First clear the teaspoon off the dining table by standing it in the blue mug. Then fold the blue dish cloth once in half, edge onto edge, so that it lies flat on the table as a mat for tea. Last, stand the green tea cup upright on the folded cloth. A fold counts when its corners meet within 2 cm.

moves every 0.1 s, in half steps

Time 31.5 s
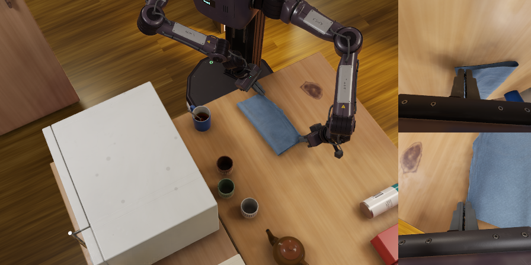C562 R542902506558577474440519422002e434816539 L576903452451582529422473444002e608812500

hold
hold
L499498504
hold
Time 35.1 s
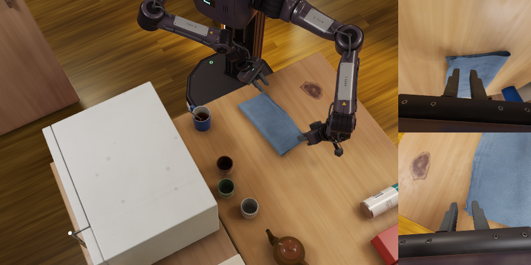C562 R543893507555578470438514423025e436809538 L574898451451582529422473444018e608810500

R516516508486508514500e543516488 L490526498
R515514506486508514500e537534492 L506524507
R511510506490506509500e525532496 L514512514
R505506504496502505500e517518500 L519502518
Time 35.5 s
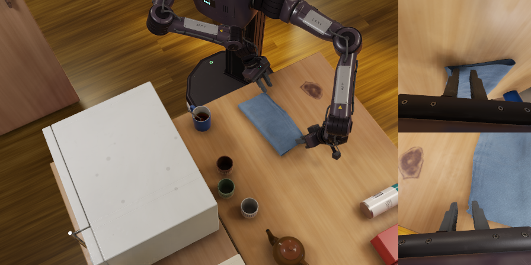C562 R547897508546580460434501425025e443814536 L574903451451582529422473444018e607810499

Re508510501 L521496518
L522492517
L517482513
L513474511
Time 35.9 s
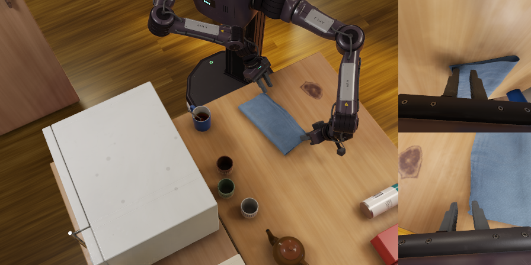C562 R547897508545580460433501425025e444815536 L579902454451582529422472444018e610812503

L506474507
L502480505
L501488503
L499494502
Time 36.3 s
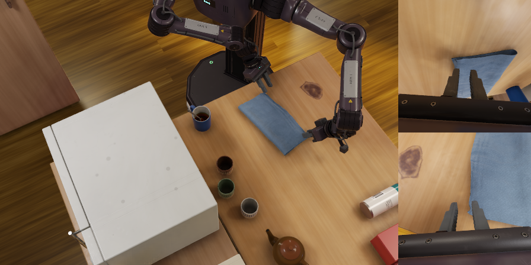C562 R547897508545580460434501425025e444815536 L580898454451582529422472444018e611813504

hold
hold
hold
R499500502497498501500e500508500
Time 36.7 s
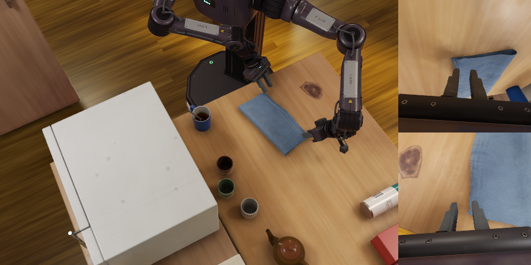C562 R547897508545580460434501425025e444815536 L580898454451582529422473444018e611812504

R497504501497494501500e493516502
R495510502500488500500e483524504
R495514502500482500500e481522506
R496520500500486500500e489528507
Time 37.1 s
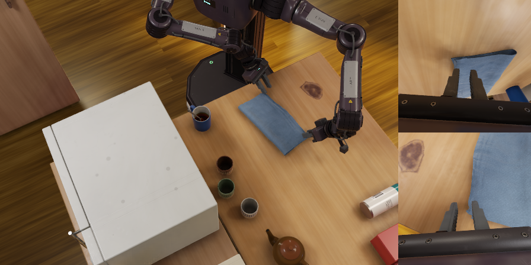C562 R546899508547580463439500421025e440819537 L580898454451582529422473444018e611813504

R497526501e493540508
R499522502
R501514503
R499506502
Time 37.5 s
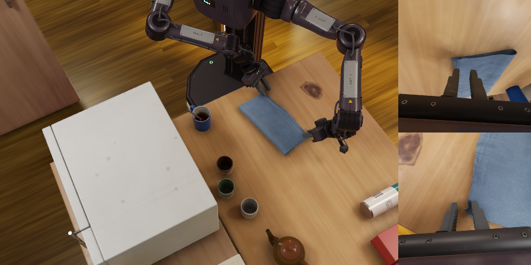C562 R546904508549580465442500418025e440825538 L580898454451582529422473444018e611812504

hold
hold
hold
R496500499500500500497
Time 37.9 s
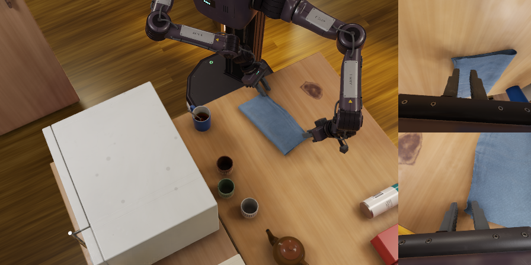C562 R546904508549580465442500418025e439825538 L580898454451582529422473444018e611812504

R494500493
R492500493
R492500493500500500496
R494500493
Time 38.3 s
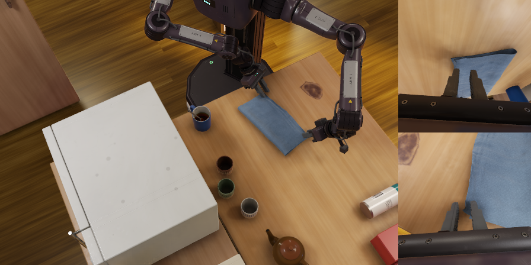C562 R545904506549580465442500418020e438825538 L580898454451582529422473444018e611812504

R495500496500500500497
hold
R499500502500500500497
hold
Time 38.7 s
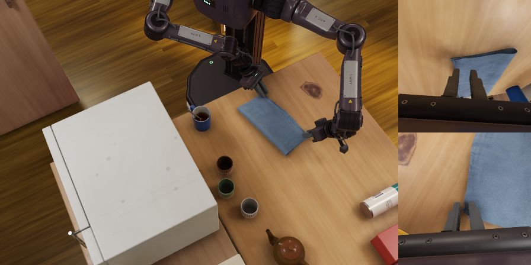C562 R544904505549580465442500418014e438824538 L580898454451582529422473444018e611812504

R501500503500500500497
hold
R500500504500500500497
hold
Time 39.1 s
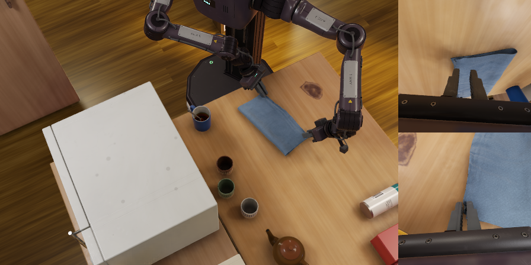C562 R544904505549580465442500418007e438824538 L580898454451582529422473444018e611812504

R500500504500498500497
hold
R501500503500500500500
R499498502
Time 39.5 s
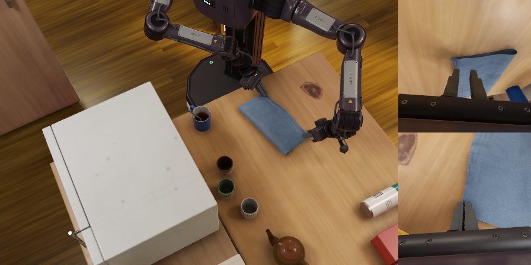C562 R544904505549580465443500418002e438824538 L580898454451582529422473444018e611812504

R497494503500500500497
R492492504
R488494504
R487496506500500500505
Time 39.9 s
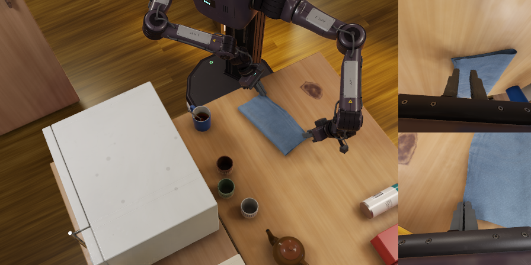C562 R542903506549580465443500418001e436824539 L580898454451582529422473444018e611812504

R492498504
hold
R499500502
hold
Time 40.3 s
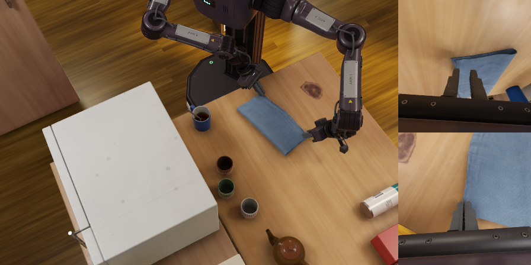C562 R541903506549580465442500418001e436824539 L580898454451582529422473444018e611812504

hold
hold
R499498502500500500525
hold
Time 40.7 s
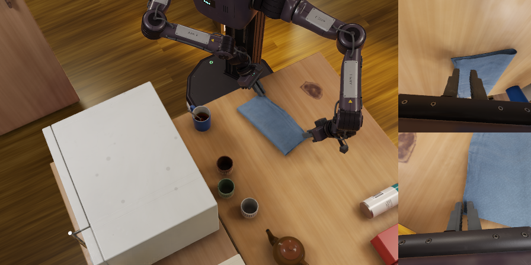C562 R541903506549580466442500418015e435824539 L580898454451582529422473444018e611812504

hold
hold
R499496504
R499490504
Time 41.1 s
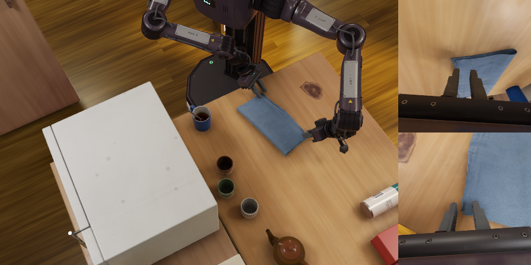C562 R541903506549580466442500418026e435823539 L580898454451582529422473444018e611812504

R499478502
R501466503
R499458502
R499456502
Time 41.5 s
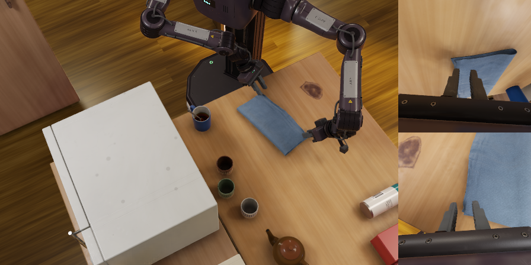C562 R541898506549580466443500418026e435820539 L580898454451582529422473444018e611812504

R499464502
R499474502
R499486502
R499494502
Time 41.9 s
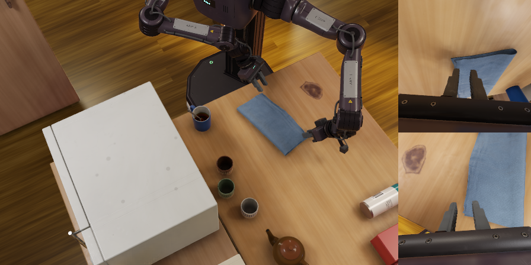C562 R541891506549580466442500418026e434818539 L580898454451582529422473444018e611812504

hold
hold
R492492505 L491496496496504499540
R481484510 L478492490490508498540
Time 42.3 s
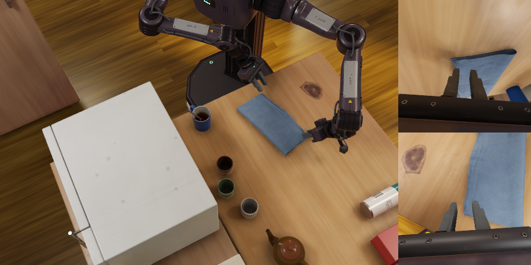C562 R541891506549580466442500418026e433817539 L580898454451582529421473445018e611812504

R463470514 L458488476482516497540
R447456521 L441486463474526497540
R431450525 L426482453467532496540
R419448529 L417482448465536496537
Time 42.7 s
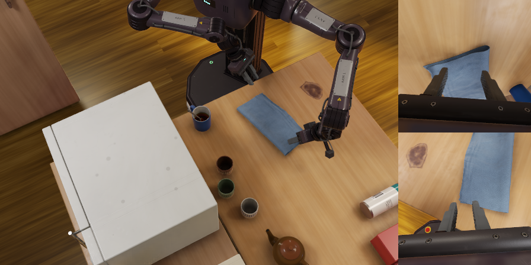C562 R529882510549580465442500418026e422812543 L567895446458588521412466466066e609811501

R413452534 L414482444463538495500
R411458533 L414482444461536496500
R408462534 L412480444461536496500
R410464535 L414480444463538497500
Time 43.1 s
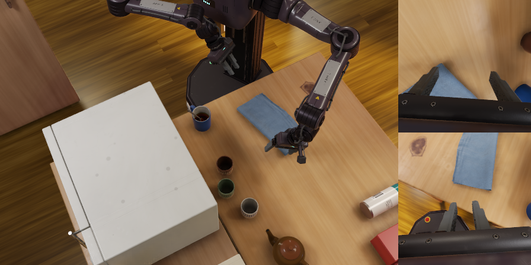C562 R509872517549580465442500418026e403806557 L548891433465594506406465503091e602806494

R418468531 L413480442463538497500
R430476527 L415480442461536496500
R451482518 L415480442461536496500
R472490511 L414480444463538497500
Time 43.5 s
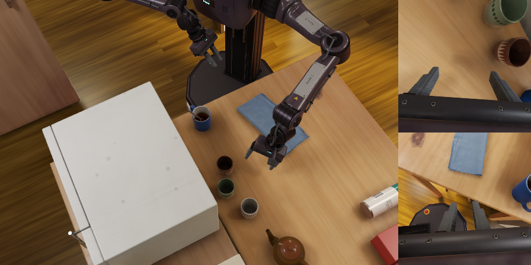C562 R495867522549580465442500418026e391804573 L531888421468594491410473535091e593802487

R489494507 L415480442463538497500
R497498503 L417482443463536497500
L425482450465532496500
L434484458469528497500
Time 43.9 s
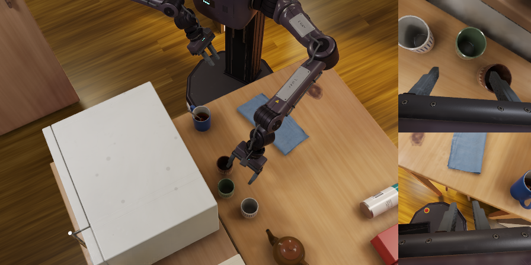C562 R493866523549580466442500418026e390804575 L512884408465590475424489564091e581800481

L455488471479520499500
L476492485487512500500
L489494494
hold
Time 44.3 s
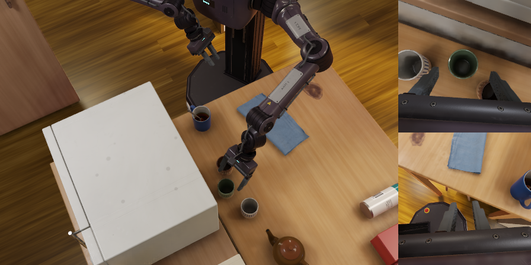C562 R493866523549580466442500418026e390804575 L503883402463587467434500575091e577800479

hold
hold
L499500502501496498500
L497500501501492496500
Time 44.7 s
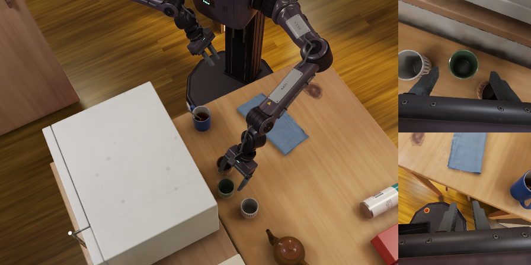C562 R493866523549580466442500418026e390804575 L503883402463587467433500574091e577800479

L496502500504488495500
L494506498509482493500
L491514495510476491500
L490522492510476491500
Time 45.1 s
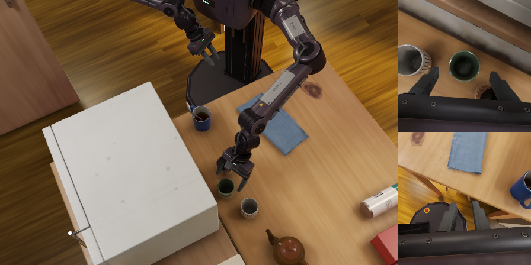C562 R493866523549580466442500418026e390804575 L502885401472590468424500564091e569799477

L490532492507484494500
L491540490
L493538491
L492532493
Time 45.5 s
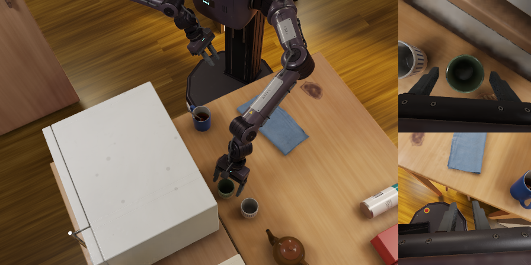C562 R493866523549580466442500418026e390804575 L500893398477592469419500559091e561803475

L493526495
L495520496
L496508499
hold
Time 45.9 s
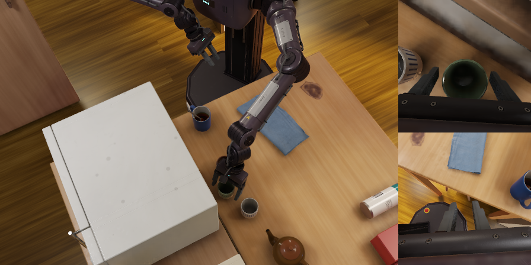C562 R493866523549580466442500418026e390804575 L498898396477592469419500559091e558806474

hold
L501496503498500499492
hold
L501498503500500500500
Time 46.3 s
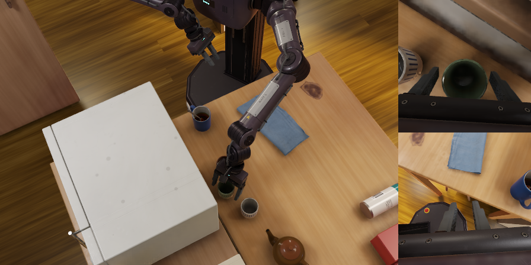C562 R493866523549580466442500418026e390804575 L498898396477592468419500559091e558806474

hold
L499498504500500500492
hold
L499498504500500500492
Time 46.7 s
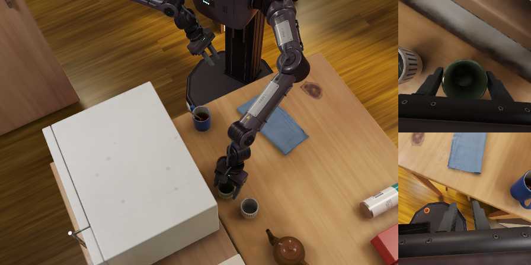C562 R493866523549580466442500418026e390804575 L498898396477592468419500559075e558806474

L501498503
L501496503500500500492
hold
L499496502500500500492
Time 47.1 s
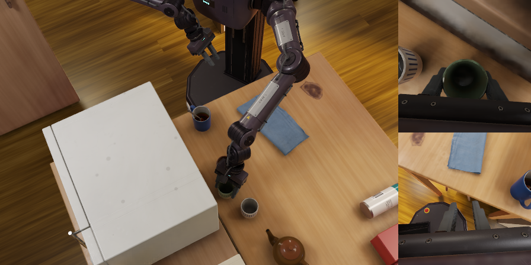C562 R493866523549580466442500418026e390804575 L499898396477592469419500559063e558806474

hold
hold
hold
L500496504
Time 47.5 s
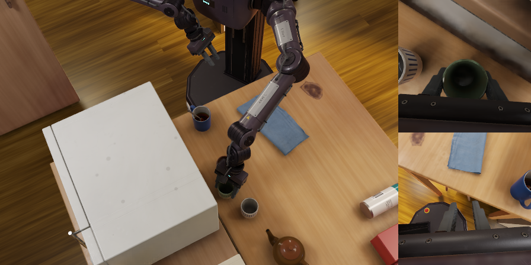C562 R493866523549580466442500418026e390804575 L498898396477592469419500559063e558806474

L502488505
L507476505
L512460507
L517448511
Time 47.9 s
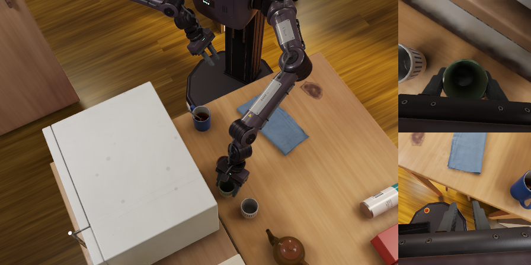C562 R493866523549580466442500418026e390804575 L500895397477592469419500559063e561804474

L522446517500502500500
L531450525500504500500
L545456538500506500500
L556460555500510500500e579478529
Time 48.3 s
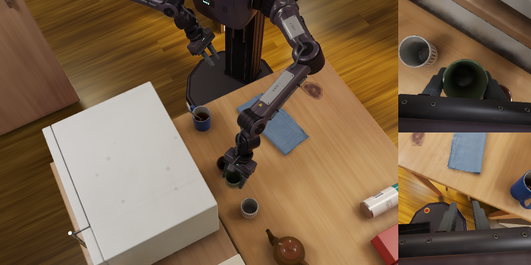C562 R493866523549580466443500418026e390804575 L507883402476592469421500561063e573799478

L562470568500514500500
L559484577500516500500
L554498584500516500500e586532545
L549506587501518498500
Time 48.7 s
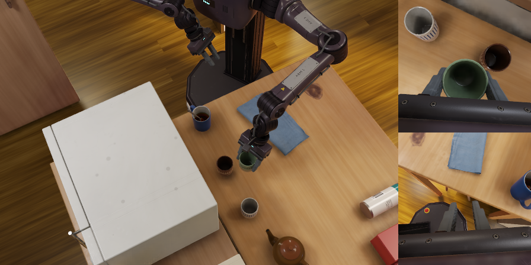C562 R493866523549580466443500418026e390804575 L520879418473592471428500570063e593800488

L548512588503518499500
L546512590502518501500
L546512590500520500500
L546512590500520500500
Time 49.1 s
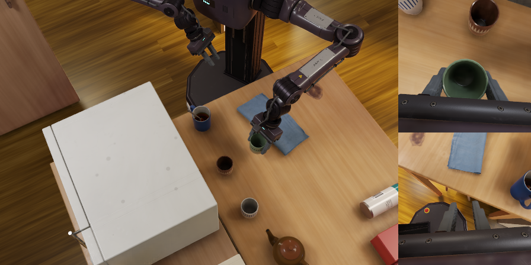C562 R493866523549580466443500418026e390804575 L531882437469592476439500579063e609810501

L546512590500518500500
L546512588500518500500
L546514588503518499500e536544580
L542512586503518499500e531534582
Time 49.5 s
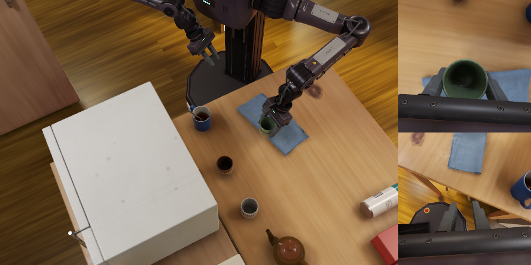C562 R493866523549580466443500418026e390804575 L541885457466592480451500587063e619820520

L538510576500516500500e523514575
L532508563500514500500e519500565
L522506544500510500500e511498545
R499498502 L513502528
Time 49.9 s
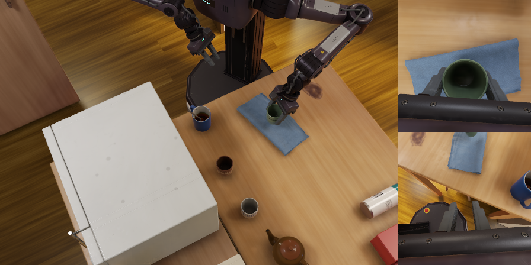C562 R493866523549580466443500418026e390804575 L548888470464592484460501592063e624822535

L506500513
hold
hold
L499498502500502500500
